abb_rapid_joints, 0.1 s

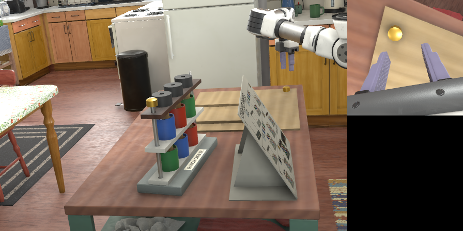R joints 31 102 98 81 75 85 -143, 436 -555 980, -1 2 -100, -55 84 2, 48. Torso joints 681. Base. Camera 457 1574 1501, 22 -92 -31, -98 -20 -10
MoveAbsJ [30.6,102.5,98.5,80.6,75.5,84.8,-142.6], vmax, fine, tool0;
g_MoveTo 48.3;
Set_torso [680.6];
Set_base [0.0,0.0,0.0];

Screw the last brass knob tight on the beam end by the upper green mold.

MoveAbsJ [33.1,100.7,100.8,78.0,76.7,82.3,-142.4], vmax, fine, tool0;
Set_base [0.0,-0.1,0.0];
